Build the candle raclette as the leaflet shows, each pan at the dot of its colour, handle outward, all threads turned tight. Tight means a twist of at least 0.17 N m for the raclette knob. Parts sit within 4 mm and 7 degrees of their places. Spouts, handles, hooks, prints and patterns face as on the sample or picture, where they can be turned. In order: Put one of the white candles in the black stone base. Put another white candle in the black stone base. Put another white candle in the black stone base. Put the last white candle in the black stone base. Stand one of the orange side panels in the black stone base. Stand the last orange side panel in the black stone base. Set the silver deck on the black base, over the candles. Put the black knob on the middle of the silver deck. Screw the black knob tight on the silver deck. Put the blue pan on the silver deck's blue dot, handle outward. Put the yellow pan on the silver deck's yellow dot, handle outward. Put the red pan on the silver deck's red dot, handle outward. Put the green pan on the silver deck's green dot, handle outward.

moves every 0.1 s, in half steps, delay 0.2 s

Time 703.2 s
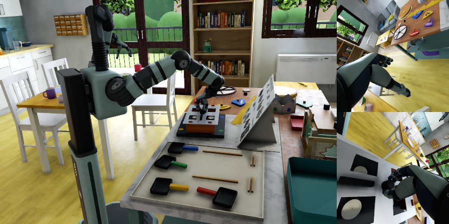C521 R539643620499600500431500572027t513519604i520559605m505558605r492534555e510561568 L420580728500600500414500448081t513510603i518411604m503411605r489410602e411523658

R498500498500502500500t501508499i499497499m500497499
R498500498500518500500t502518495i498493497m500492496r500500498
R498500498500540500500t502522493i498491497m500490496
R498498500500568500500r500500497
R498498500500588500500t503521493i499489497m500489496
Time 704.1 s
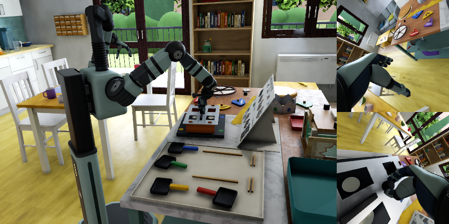C521 R539643620499600499490501600020t509522604i521554605m506556605r492534552e503549563 L420580728500600501414500448081t513510603i518411604m503411605r489410602e411523658

R502498500500546500500t512524492r500500498
R502498498500530500500t513524491m498486494r500501498
hold
Rt514525491
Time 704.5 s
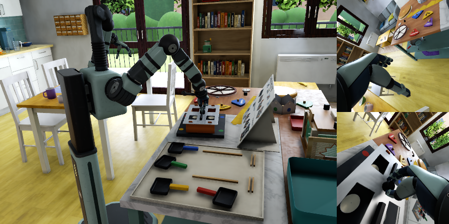C521 R538643620499600499540501592019t506522604i521552605m506556605r492534549e498542563 L420580728500600500414500448081t513510603i518411604m503411605r489410602e411523658

R502498498500502500500t514525491i497490496r499501499
hold
Rt514525491m500487495
R500498500500504498500
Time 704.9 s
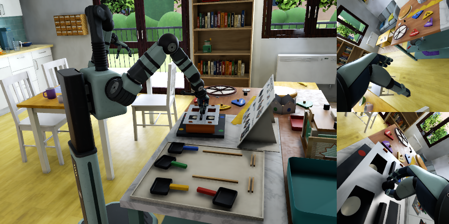C521 R539643620499600500545501589019t508523604i522553605m505556605r492535548e497542564 L420580728500600500414500448081t513510603i518411604m503411605r489410602e411523658

R504498499500516498500
R507498497500532500500t515525490i496489496
R502498498500544500500
R500498502500546500500i496486495m499492497
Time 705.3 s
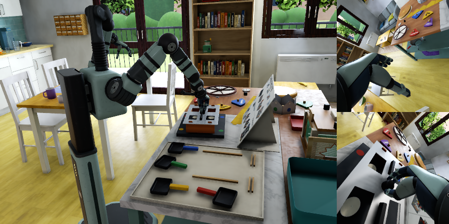C521 R539643620499600500550500587019t510522604i522554605m505554605r491536547e497541565 L420580728500600500414500448081t513510603i518411604m503411605r489410602e411523658

R495498505502536500500m500497499
R494498507502524500500
R494498509500512500500t510524491i499485495m500502501
hold
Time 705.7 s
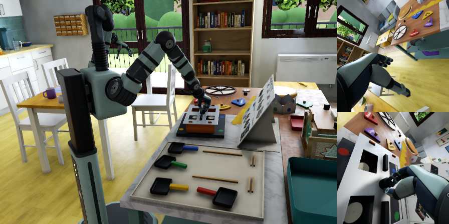C521 R541644618500600500574501567015t513524604i519555605m504546602r491536547e493539569 L420580728500600501414500448081t513510603i518411604m503411605r489410602e411523658

hold
Rt510522491m500496498
Rt508517494i498489496m500497498
R493496511t503506499i499496499m500499500
Rt500499500i500501500m500503501
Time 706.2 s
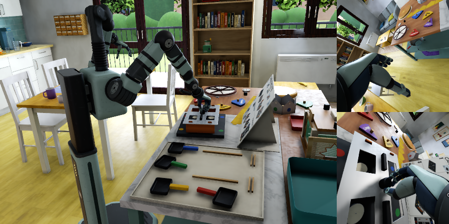C521 R541644618500600499578501563015t513524604i520555605m504548603r491536547e493539571 L420580728500600501414500448081t513510603i518411604m503411605r489410602e411523658

R494496509
Ri500501500m500503501
Rt503501500i500502500m500502501
R495498503502496502500t503499499i500504500m500504500
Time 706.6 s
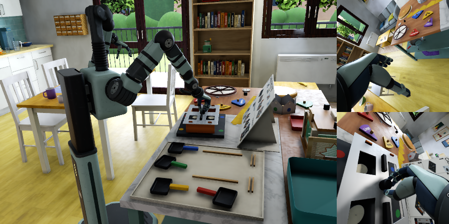C521 R541643619500600499578500563020t510520604i520556605m504549603r491536547e492539571 L420580728500600500414500448081t513510603i518411604m503411605r489410602e411523658

R495498503502482502500t504496500i500507500m500511501r500499502
R495498503500466500500t504495500m500515501r500499504
R496500499500446500500i500503500m501510501r500499504
R496500499500432500500m501504501r500499505
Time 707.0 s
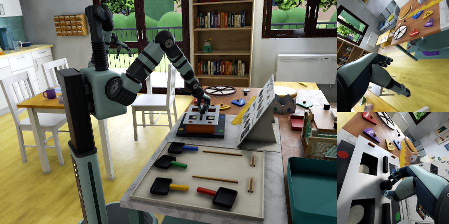C521 R540643620499600500572501570030t512517604i520562605m505556604r491535548e493539570 L420580728500600500414500448081t513510603i518411604m503411605r489410602e411523658

R498500498500436500500t499500501r500499504
R498498498500446500500r500500503
R496498499500462500500t499501500
R496498499500476500500
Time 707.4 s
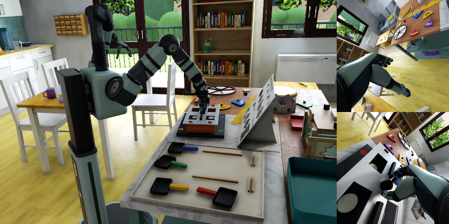C521 R540643620499600499538501592037t514514604i520563605m505564605r491534553e498543563 L420580728500600500414500448081t513510603i518411604m503411605r489410602e411523658

hold
Rr501500501
R498500498500500500500
hold
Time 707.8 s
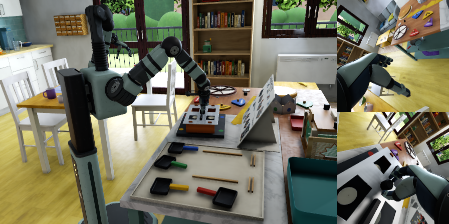C521 R540643620499600499518501598036t513515604i520563605m505563605r492534555e500545562 L420580728500600500414500448081t513510603i518411604m503411605r489410602e411523658

Rt500501500i500498500m500498500
R498500500t500505500i500495500m500495500
hold
R498500500i500495500m500495500
Rt500504500i500495500m500495500
Ri500495500m500495500
